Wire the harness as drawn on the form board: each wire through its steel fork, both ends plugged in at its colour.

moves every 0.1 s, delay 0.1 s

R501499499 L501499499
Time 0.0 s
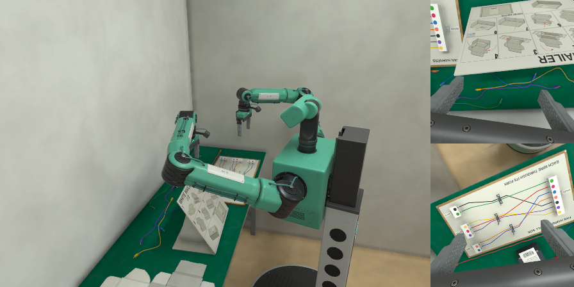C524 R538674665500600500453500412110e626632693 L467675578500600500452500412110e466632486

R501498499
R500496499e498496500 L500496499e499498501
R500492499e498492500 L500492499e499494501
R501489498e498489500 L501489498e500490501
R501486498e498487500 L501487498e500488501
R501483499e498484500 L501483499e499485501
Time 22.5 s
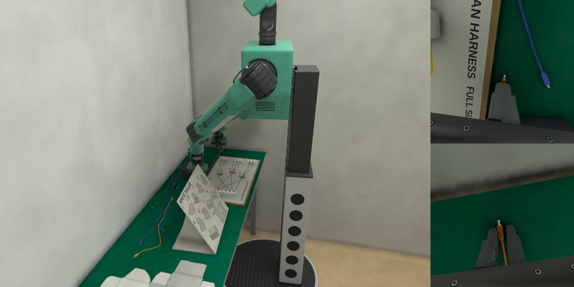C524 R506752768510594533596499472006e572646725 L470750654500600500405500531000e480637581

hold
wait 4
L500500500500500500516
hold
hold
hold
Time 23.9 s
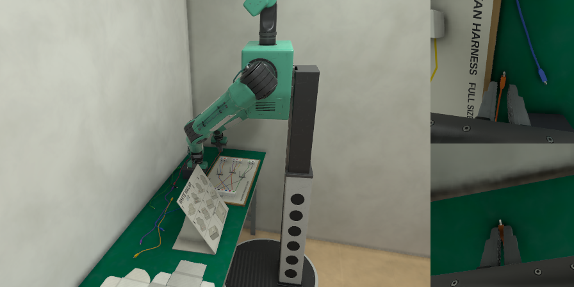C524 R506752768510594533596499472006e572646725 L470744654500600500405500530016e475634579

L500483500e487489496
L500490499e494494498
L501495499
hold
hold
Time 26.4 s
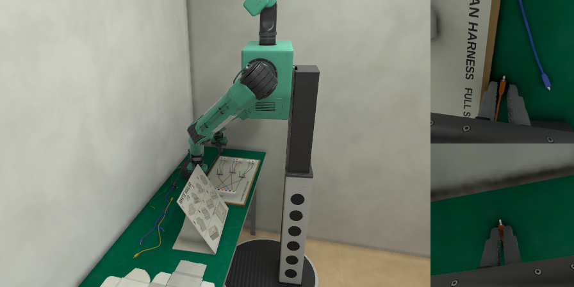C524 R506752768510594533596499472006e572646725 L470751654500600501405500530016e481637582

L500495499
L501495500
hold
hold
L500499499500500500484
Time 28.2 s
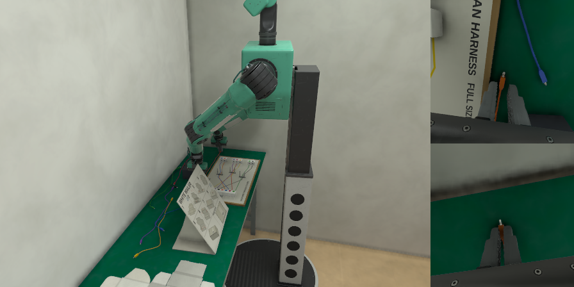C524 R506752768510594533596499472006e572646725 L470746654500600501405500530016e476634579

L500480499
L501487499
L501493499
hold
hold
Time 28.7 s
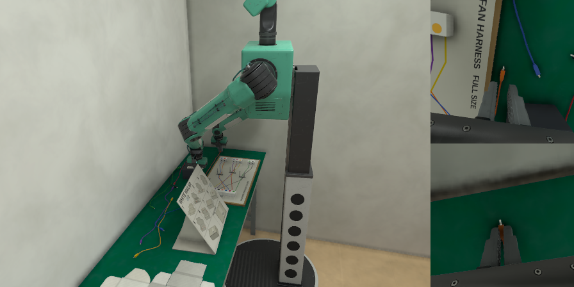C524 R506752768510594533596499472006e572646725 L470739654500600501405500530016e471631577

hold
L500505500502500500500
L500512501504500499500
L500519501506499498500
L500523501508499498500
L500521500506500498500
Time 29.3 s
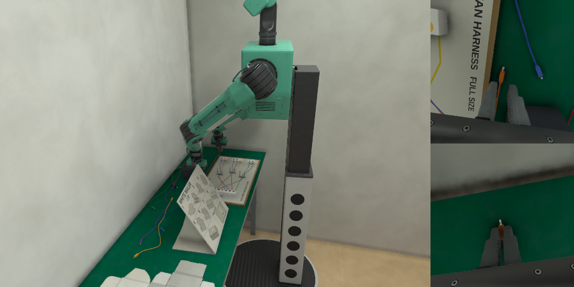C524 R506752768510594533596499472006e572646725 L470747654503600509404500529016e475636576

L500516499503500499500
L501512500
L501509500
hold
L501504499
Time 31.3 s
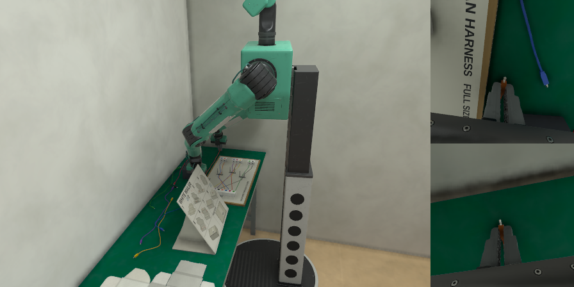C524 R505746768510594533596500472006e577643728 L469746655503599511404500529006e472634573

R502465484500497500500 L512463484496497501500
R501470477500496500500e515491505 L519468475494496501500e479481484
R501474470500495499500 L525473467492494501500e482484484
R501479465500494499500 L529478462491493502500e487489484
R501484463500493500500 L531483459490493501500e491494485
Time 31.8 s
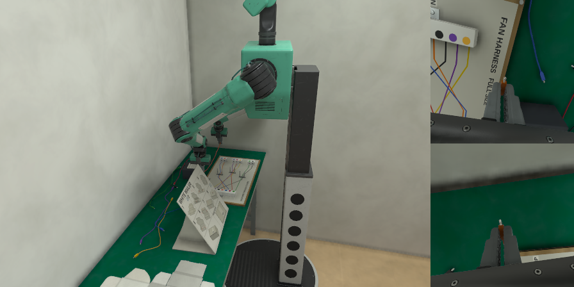C524 R506730757507594534598500479006e586637732 L478729643500600502402500521006e461625563

R502489461500493500500 L532488458490493501500e495498488
R502494461500493500500 L532493458490493501500e498502489
R501497466500494500500 L530496462490494501500e501504491
R501499471500495500500 L525499468492495500500e502505493
R501500479499497500500 L518500478494496500500
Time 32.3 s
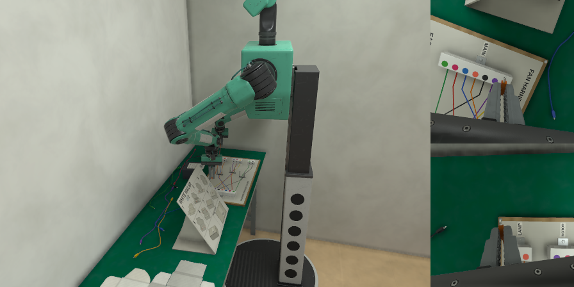C524 R506725738503594534600500491006e589638729 L494724622498599484400500509006e459626556

R501500487500498500500 L511500486496497500500
R501500494500499500500 L505499493
hold
R500499499
hold
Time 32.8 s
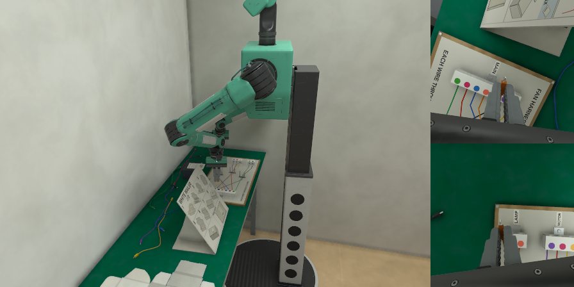C524 R506726733502594534600500494006e590638729 L498724617499598480400500506006e460626556

L501501499
R501503500 L501505499
R501509500 L501510498
R502517501 L501518498501501500500
R502523503 L501525498
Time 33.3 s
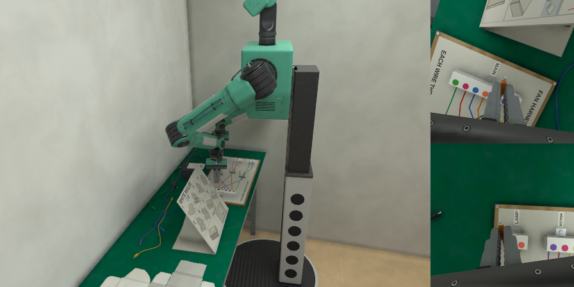C524 R506730734502594534600500494006e589640727 L498729616499598480400500506006e461629556

R502525503 L501527498
R502524501500500501500 L501525499500501500500
R502519500 L501520499
R501512499 L501513500e505505505
R501506495500501500500 L502506503503501500500e502501504
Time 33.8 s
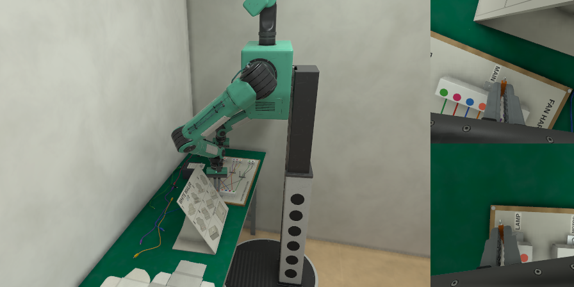C524 R507742735502594534600501494006e587644724 L498741616499598480400500508006e466635557

R502501489500503500500 L505501509505503500500
R504499480500506500500 L510499516508506499500
R506499472500508500500 L514499524512508499500
R506499468501509500500 L515499528514509498500
R506500467500509500500 L515499528514509498500
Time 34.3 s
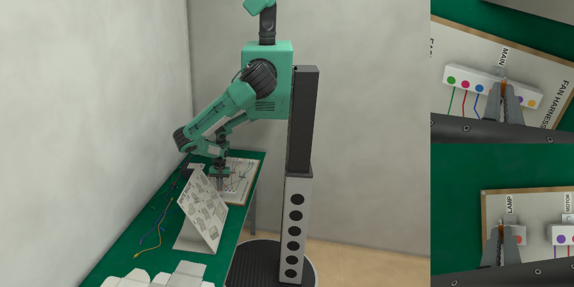C524 R508742724505594534598501482006e588648718 L503741626500600497402500519006e468636559

R505500471500508500500 L513500525512508498500e503502505
R504501478500507500500 L511502519510506498500
R502504487500504500500 L506507510506504498500
R502507496500502500500 L502512502503502499500
R502508500 L501512498
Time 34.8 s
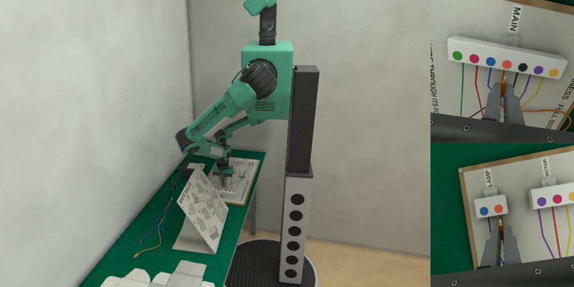C524 R510744714509594533596501472006e588653711 L508745635504599511404500529006e471638560

R501507501 L500510496
R501503501 L500505497
hold
hold
hold
R501499502501500499500 L500499496
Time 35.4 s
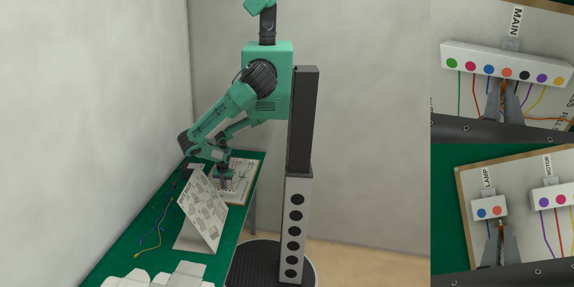C524 R510746715509594533596500472006e587653711 L507747634503599512404500529006e472639560

R501499506e499501499 L499499493
R502499508501500499500 L498499491
R504499509 L498500489499500501500
R504499512502500500500 L497500487497500501500
R504499512503500500500 L497500486e499501493
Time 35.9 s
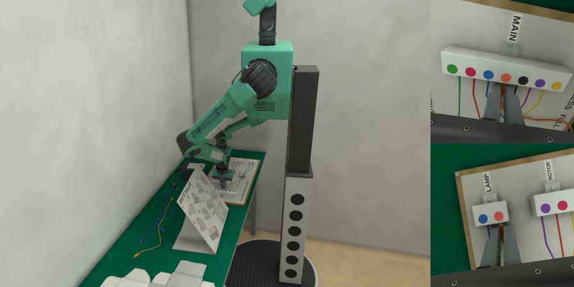C524 R511746718510594533596500472006e588653712 L507747631503599512404500529006e471639557

R503499509 Le500502493
R503499509503500499500 L498500490
hold
hold
R502499507 L499500492
R502499504 L499500494
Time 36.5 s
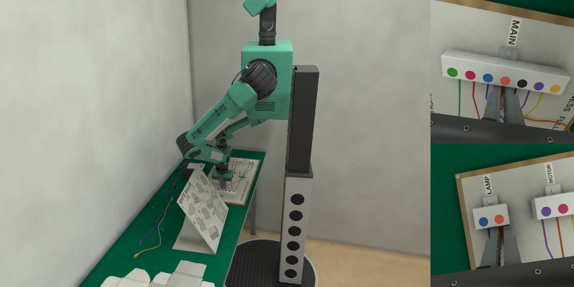C524 R511746718510594533596500472006e588653712 L507747631504599512404500529006e471640555

R501499502 L500500496
R501499500503500499510 L500500498498499501510
R501499500502500500507 L501500499498499500507
L501499499499500500500
hold
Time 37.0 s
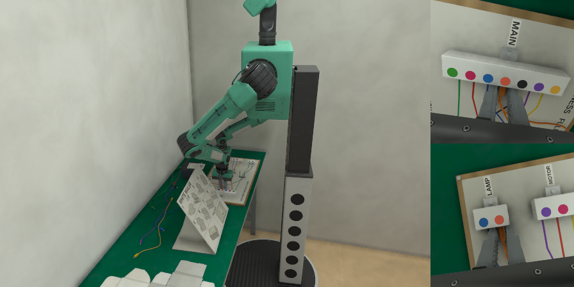C524 R511747718510593535596500472013e587653711 L507747631503599510404500528013e472640557

hold
hold
R500498499
R500493499 L501494499
R500486499 L500487499
R501476498 L499476499
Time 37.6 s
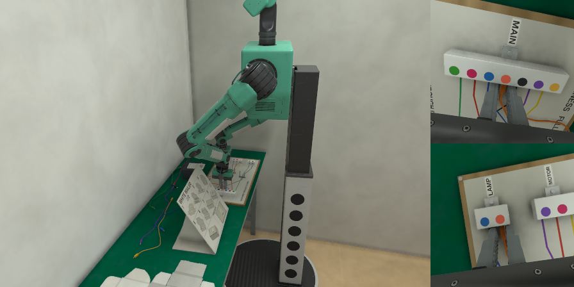C524 R511744718510593535596500472013e588652712 L507745631503599510404500529013e470639556

R499469496 L497467497500498500500
R495469492499498500500 L489464494499494500500e482481491
R491475487498496500500 L480467490498490501500
R486483482497495500500 L472472486497486501500
R483490478497495501500 L467477484496483500500
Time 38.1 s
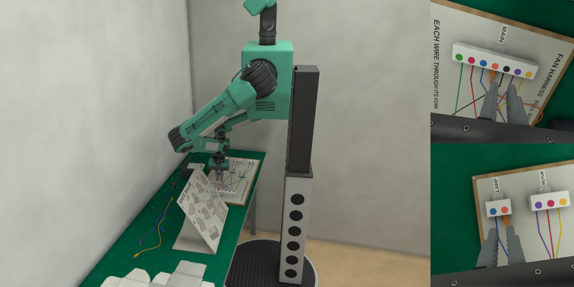C524 R507731713508594533597500477013e588650715 L498728628501600507401500515013e462631549

R482493476497494501500 L464479483496482500500
R483495476497494500500 L464480483496481500500e488485481
R483495477496494500500 L464480483496481500500e488484482
R483494477496494501503 L464480483496482499500e490485482
R481494476496494501500 L464481482496482499500e491485480
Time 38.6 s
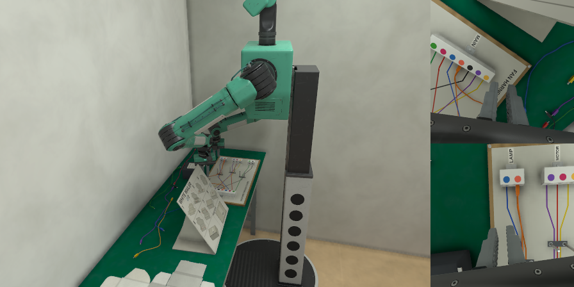C524 R497728701504596527599500488016e581653713 L478717619500600500402500480013e455623538

R481495474496494500500 L464482480497482499500
R479496472496493500500 L463485475496482499500
R478496470496493501500e480510487 L462488471496482499500
R476497468495492501500e478511484 L462493467497483499500
R475498467495491500500 L463498463497484498500
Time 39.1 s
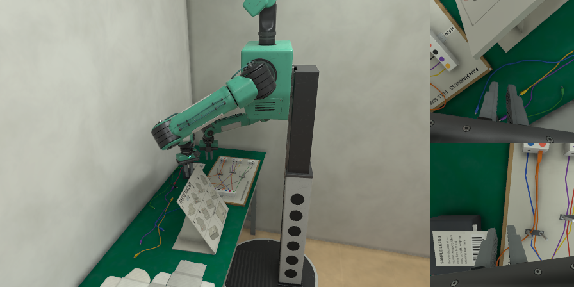C524 R484726686500598520600500501016e571658707 L458710606503600494414500449013e452616525

R474500467495491500500 L466503460498486498500
R474502467495492500500 L469508457498488499500e503494474
R475503468495492499500 L474515455498491499500e505496475
R477504469495492499500 L477519455499493499500e508500475
R477505471495492500500 L480522455499494499500e509503477
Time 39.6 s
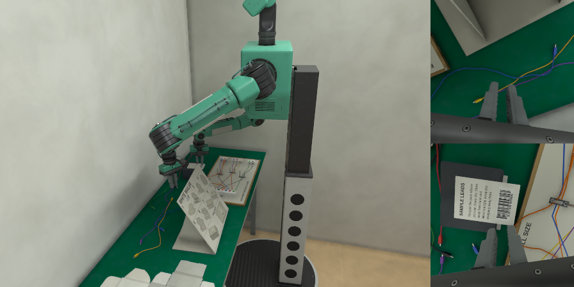C524 R470727669499599510599499517016e557662699 L441716583508599491426500432013e455614510

R478505471496493500500 L482523455499495500500e509504481
R478505472496493499500 L483524455499496500500e510505483
R479506472496493499500 L483524456500496500500e510506485
R481509475496494499500 L485525461500496500500e509508490
R485513479496495499500 L488526467499497500500e507510497
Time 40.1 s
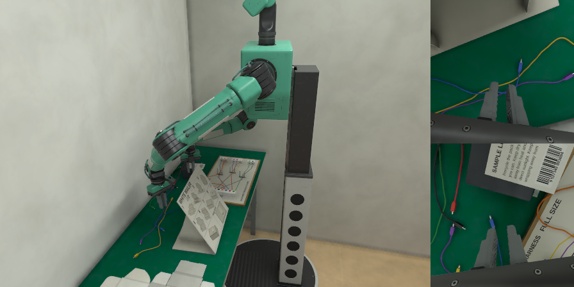C524 R458732654500600503596499530016e543663690 L431730560510599491432500426013e460616501

R490518487497496500500 L493525479
R496522495 L497524490
R500519499 L499518498
R501514501 L501512500
R501507501 L501505501
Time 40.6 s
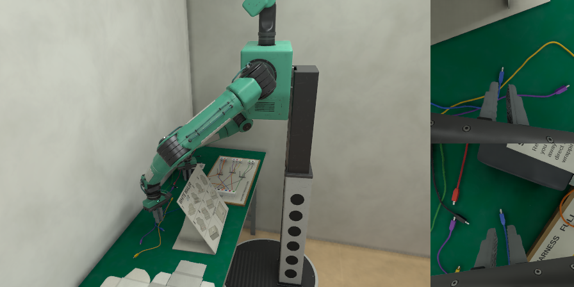C524 R455741650500600500594500533016e539664685 L429741554510599491433500426013e462622504

R501502500
hold
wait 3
R501499501
R501499502 L501499501
hold
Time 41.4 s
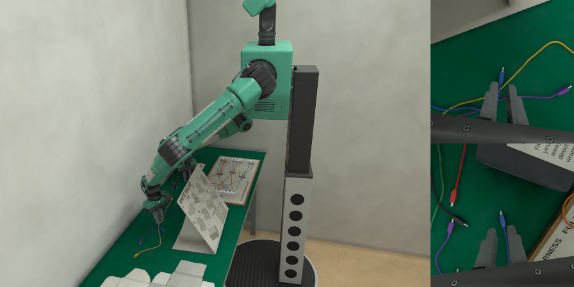C524 R455742651500600500594500533016e539664685 L429742554510599491433500425013e462623504

hold
hold
R501504500 L505503498499499498500
R501509500 L508507495498499496503
R501515499500499500500 L511513492496499495500
R501519499 L512517491495498495500
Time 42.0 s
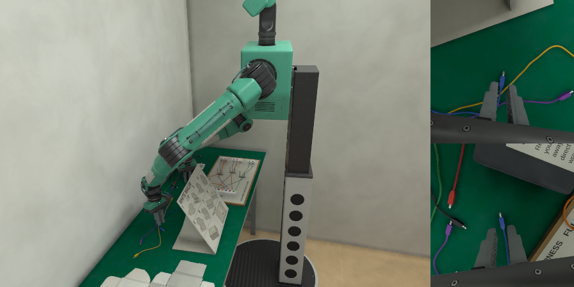C524 R455745651500600500594500533016e538664684 L431744552514598488434500425016e463625506

R501518499 L509518494496498496500
R501514500 L503514499
R501509501 L498509503
R501504501 L495504506
R501505501 L493501507
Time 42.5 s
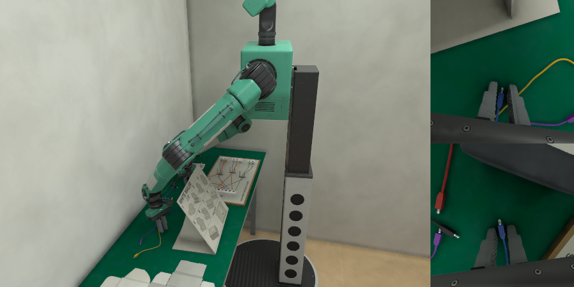C524 R455752650500600500594500534016e536664682 L433752551519597484436500424016e465630513

R501505501500500500484 L491501508501500500484
hold
R500505500 L497501505
L499501502500501501500
hold
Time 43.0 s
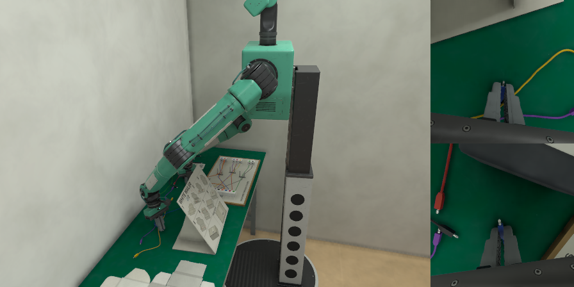C524 R455752650500600500594499534006e536664682 L430752553519597485436501423006e464631516

hold
hold
hold
L500499501500500500510
L501498501500500500507e498496500
L502498500
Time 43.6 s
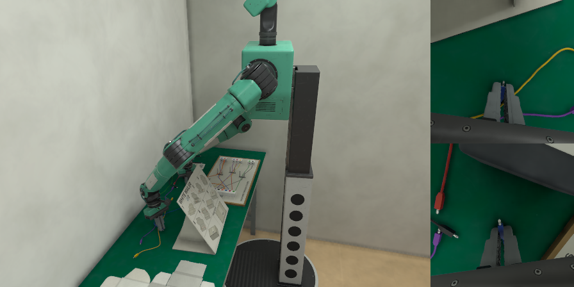C524 R455752650501600500594499534006e536664682 L430752553519597484435500424016e464631516

hold
hold
hold
L499499501
L497499503
